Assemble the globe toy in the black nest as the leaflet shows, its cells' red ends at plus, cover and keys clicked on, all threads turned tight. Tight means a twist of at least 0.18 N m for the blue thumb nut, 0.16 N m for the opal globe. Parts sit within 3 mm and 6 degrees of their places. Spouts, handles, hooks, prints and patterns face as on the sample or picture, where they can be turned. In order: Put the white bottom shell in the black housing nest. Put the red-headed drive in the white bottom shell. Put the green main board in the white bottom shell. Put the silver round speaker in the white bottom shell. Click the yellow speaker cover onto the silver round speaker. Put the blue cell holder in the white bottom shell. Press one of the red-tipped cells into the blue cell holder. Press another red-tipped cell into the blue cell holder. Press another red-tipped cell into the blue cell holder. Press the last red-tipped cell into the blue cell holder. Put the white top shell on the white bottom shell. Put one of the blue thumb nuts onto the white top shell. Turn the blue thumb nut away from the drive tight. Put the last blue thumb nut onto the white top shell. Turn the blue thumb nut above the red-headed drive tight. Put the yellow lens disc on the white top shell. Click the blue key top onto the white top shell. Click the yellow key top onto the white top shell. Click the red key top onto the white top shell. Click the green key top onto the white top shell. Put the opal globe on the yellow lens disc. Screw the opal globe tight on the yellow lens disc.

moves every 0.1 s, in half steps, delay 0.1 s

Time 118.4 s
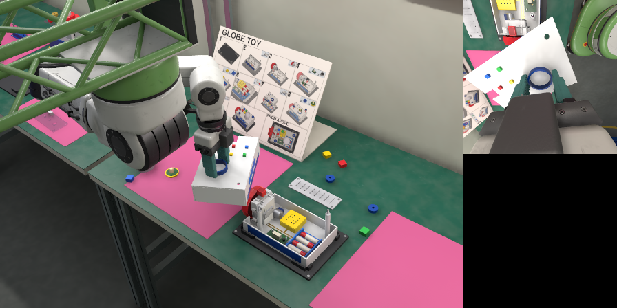C540 R473716498500600500450500413048e392643497

hold
hold
R518494489500488500500
R541490479500474500500
R567492466502458500500
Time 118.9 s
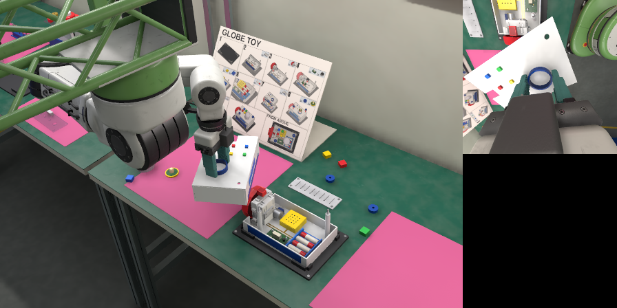C540 R474716497500600500453500412048e393643497

R586496456502446500500
R597498450500440500500
R599498448500438498500
R599498448500436498500
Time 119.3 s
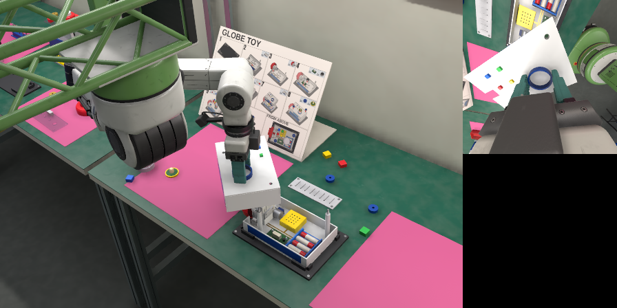C540 R493715488499600500493500400048e417655510

R599500448500436498500
R595500451500440500500
R584500457500446500500e611534507
R558506470500462498500
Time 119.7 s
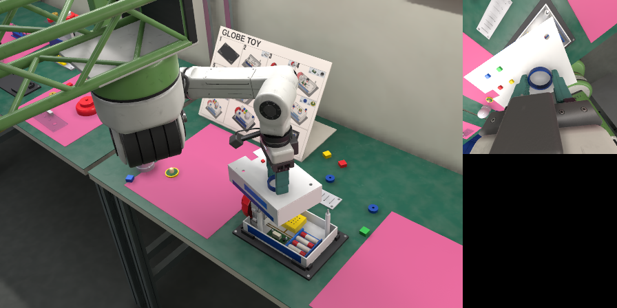C540 R514715477500600500536500407048e442665513

R532520484502478498500
R511548496
R504570497500498500500
R498572500
